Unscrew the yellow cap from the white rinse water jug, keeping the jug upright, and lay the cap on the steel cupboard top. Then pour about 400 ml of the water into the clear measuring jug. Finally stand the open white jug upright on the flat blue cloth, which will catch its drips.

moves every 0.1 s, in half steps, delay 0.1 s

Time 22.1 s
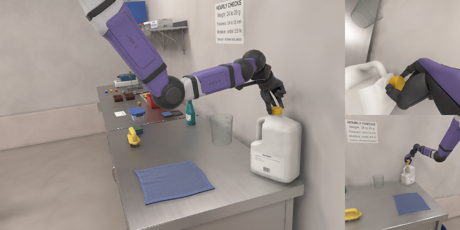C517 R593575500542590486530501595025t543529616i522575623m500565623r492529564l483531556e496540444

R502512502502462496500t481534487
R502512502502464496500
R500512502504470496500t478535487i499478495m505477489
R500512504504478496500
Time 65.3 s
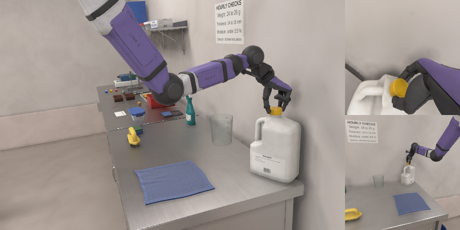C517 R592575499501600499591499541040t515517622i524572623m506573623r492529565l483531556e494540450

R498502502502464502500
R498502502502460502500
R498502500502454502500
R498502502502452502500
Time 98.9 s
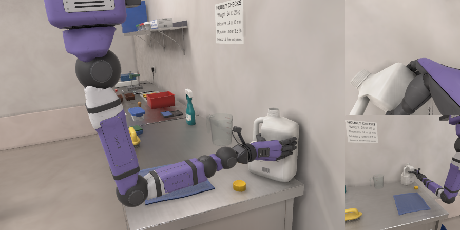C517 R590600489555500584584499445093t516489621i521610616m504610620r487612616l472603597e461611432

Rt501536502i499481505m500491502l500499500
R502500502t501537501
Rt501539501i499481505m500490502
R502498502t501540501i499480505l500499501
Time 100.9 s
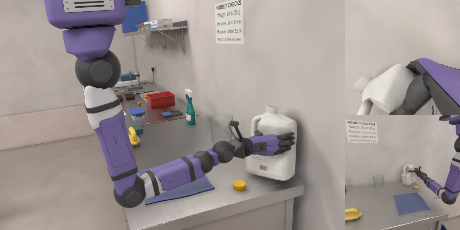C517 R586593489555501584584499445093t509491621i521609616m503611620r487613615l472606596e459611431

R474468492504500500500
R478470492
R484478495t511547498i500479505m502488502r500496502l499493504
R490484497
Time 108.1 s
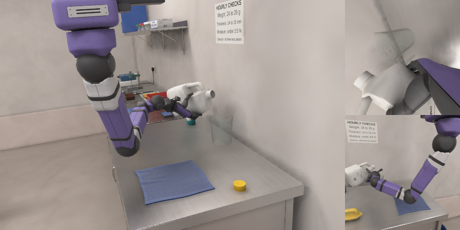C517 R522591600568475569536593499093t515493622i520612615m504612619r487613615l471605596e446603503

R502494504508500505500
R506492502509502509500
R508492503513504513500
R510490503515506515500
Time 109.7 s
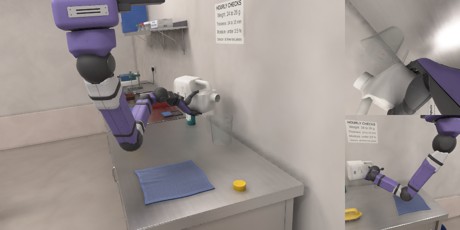C517 R526588600581482556511598516093t513493622i521612615m505613620r488614615l472606596e449600509

hold
Rt506549496i499467508r500496502l499496503
hold
hold
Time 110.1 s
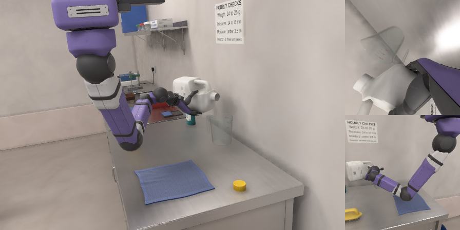C517 R526588600581482556512598515093t510493622i522611616m505612620r488614614l472606595e449600509

hold
R502494502t508550497m499477504r499494503l499494504
R502492502
hold
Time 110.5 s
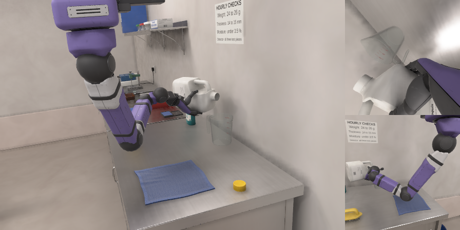C517 R526588600581482556512598515093t508492622i522611616m505612621r488614615l473606595e449600509

Rm499477503r499493503
hold
hold
hold
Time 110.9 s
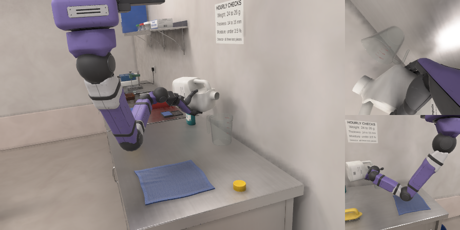C517 R526588600581482556512598515093t507491621i522610617m505611621r488613615l473606596e449600509

R502492504508500505500
R502492504510502507500
R502492504512502507500
R502492504512502507500
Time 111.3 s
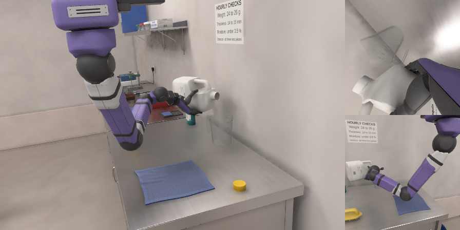C517 R527588600581483556510598516093t507491621i522610617m505611621r488613615l473606596e449599510

R502492504509502509500
R504492506509502509500
R502494504508502505500
hold
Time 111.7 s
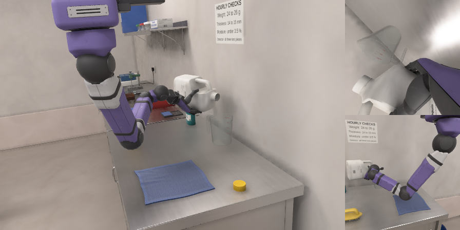C517 R527588601583485554505598519093t508491621i522610617m505611621r488613615l473605596e450598511

R500494502
hold
hold
hold
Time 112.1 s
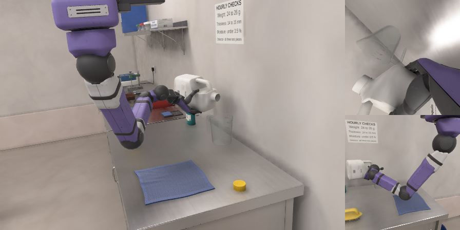C517 R527588600583485553506598519093t509491621i522610617m505611621r488613615l473605596e450598511

hold
hold
R502494502508502503500
R502494504510502507500
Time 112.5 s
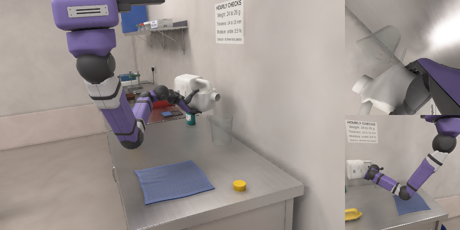C517 R527588600583485553506598519093t509491621i522610617m505611621r488613615l473605596e450598511

R502492504509502509500
R502492504510502507500
R502492504510504507500
R502494504510502507500
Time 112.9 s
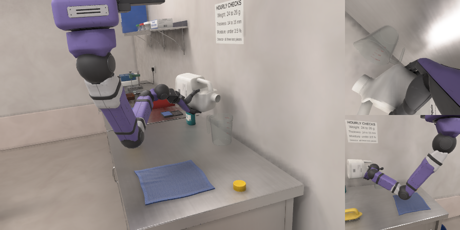C517 R527588601585487552502598522093t509491621i522610617m505611621r488613615l473605596e450598512

R502492504
hold
hold
hold
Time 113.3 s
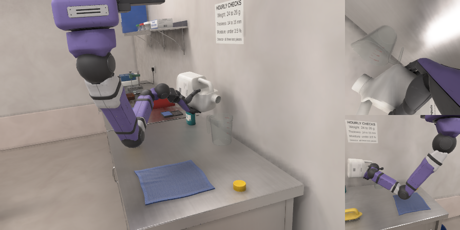C517 R527588601585489551499597524093t510491622i522610616m505610621r488612615l473605596e451597512

hold
hold
hold
hold
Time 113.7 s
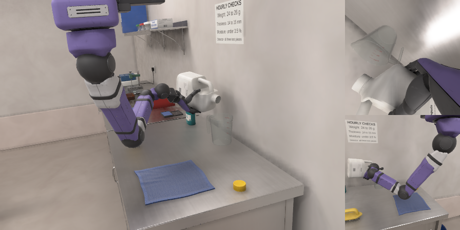C517 R527588601585488551499597524093t510491622i522610616m505610621r488612615l473605596e450597512

R502494502506502502500
R504494504508504505500
R504492506510504507500
R504492504509502509500
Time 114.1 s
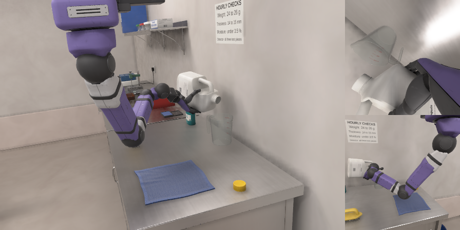C517 R528588601586490549498597525093t510491622i522610616m505610621r488612615l473605596e451597514

R504494502507502509500
R504494502508502507500
hold
R502494502506502500500
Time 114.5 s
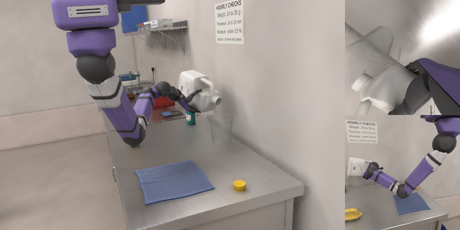C517 R528587601588493548493596527093t511491622i522610616m505610621r488612616l473604597e452596515

hold
hold
hold
hold
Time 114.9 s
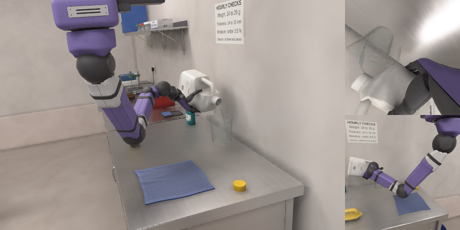C517 R528588601588493547493596528093t511491622i522610616m505610621r488612616l472604597e452596515

hold
hold
R502494502506500502500
R504492502508502505500
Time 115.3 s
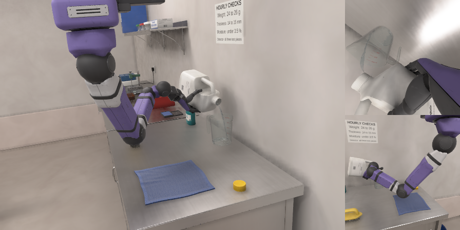C517 R528588601588493547493596528093t511491622i522610616m505610621r488612616l472604597e452596515

R504490502508504507500
R504492504508504507500
R504492504508502507500
R504492502508502505500
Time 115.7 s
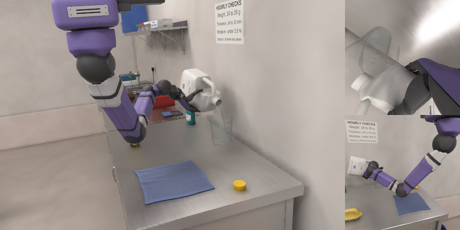C517 R529587602589496545489595530093t512491622i522610616m505610621r488612616l472603597e452594516

R502492502508502503500
hold
hold
hold
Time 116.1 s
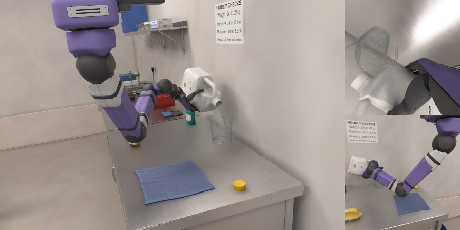C517 R529587602590498544487594532093t513491622i522610616m506610621r488611616l472603598e453594517

R502494502502500498500
hold
hold
hold
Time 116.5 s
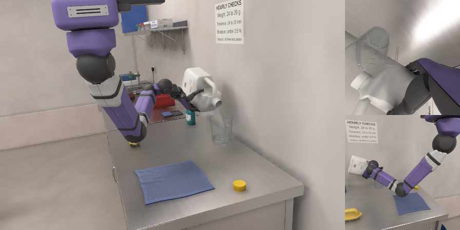C517 R529587602590498544487594532093t513491622i522610616m505610621r487611616l472603598e453594517

hold
hold
hold
hold
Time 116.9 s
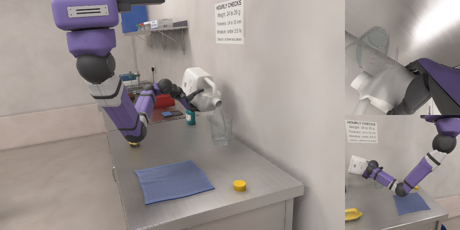C517 R529587602590497544487594532093t513491622i522610616m505610621r487611616l472603598e453594517

hold
hold
hold
hold
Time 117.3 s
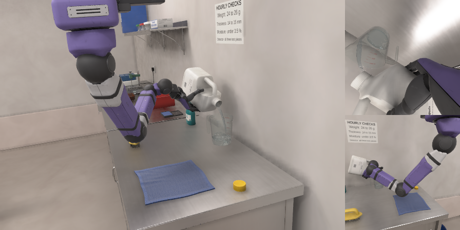C517 R529587602590497544487594532093t513491622i522610616m505610621r487611616l472603598e453594517

hold
hold
hold
hold
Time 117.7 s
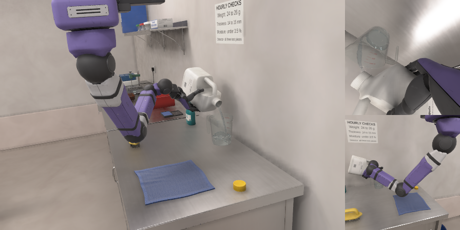C517 R529587602590497544487594532093t513491622i522610616m505610621r487611616l472603598e453594517

hold
hold
hold
hold
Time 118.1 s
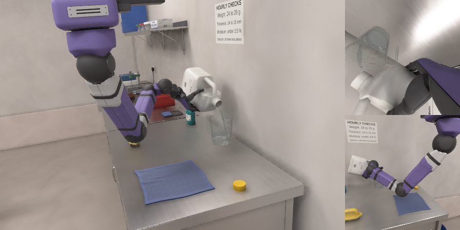C517 R529587602590497544487594532093t513491622i522610616m505610621r487611616l472603598e453594517

hold
hold
R500496500502498498500
R496498498497494488500
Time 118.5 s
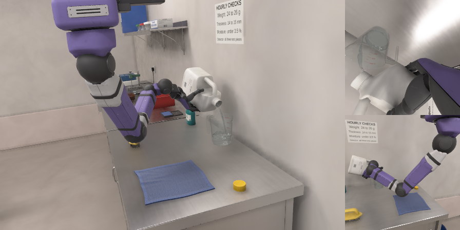C517 R529587602590497544487594532093t513491622i522610616m505610621r487611616l472603598e453594517

R492502495490492477500
R490504495488490473500
R492502493488490471500
R495500492488490471500
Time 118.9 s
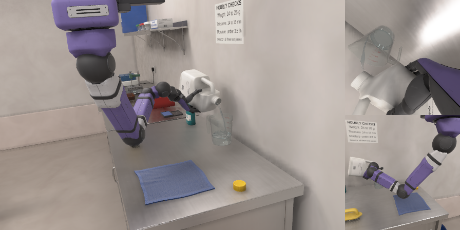C517 R528587601586488550499597524093t514491622i522610616m505610621r487611616l472602598e450598512

R494500494488490475500
R498498498493494485500
hold
hold
